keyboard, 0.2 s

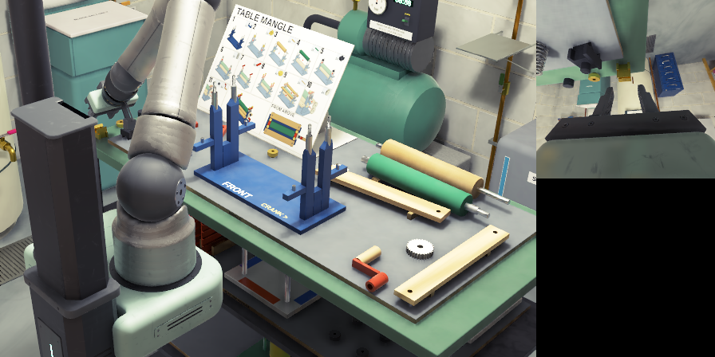R -392 843 1770, -43 72 55, -79 0 -62, 43. Base. Camera 904, 1 50 87, 100 -2 0

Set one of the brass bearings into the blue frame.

> a1 f13 w1
